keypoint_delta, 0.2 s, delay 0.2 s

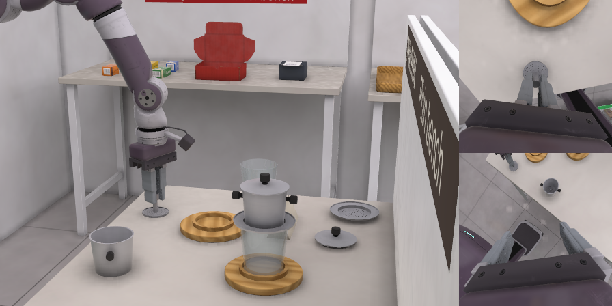R -421 192 977, 32 90 29, 59 5 -81, 94. L -163 480 1301, 1 100 1, -63 1 -78, 16. Base. Camera 521, 0 28 96, 100 0 0

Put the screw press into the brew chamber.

R500500500500500500500500500 L500488496509500512489500487
